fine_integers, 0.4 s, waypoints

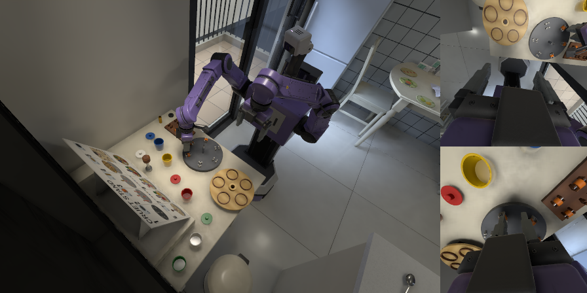R 587 -162 74, 1 0 -100, -59 -81 0, 33. L 483 82 323, 0 0 -100, 0 -100 0, 94. Base. Camera 1000 298 885, -52 -33 -79, -67 73 14
58702,-16176,7375,-29852,9740,-77,3275,48252,8240,32307,31410,-2,-10,9400,0,0,0

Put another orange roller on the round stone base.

54155,-27184,7850,-24913,19168,33,3275,48217,8204,32341,31416,7,7,9400,1,1,-1
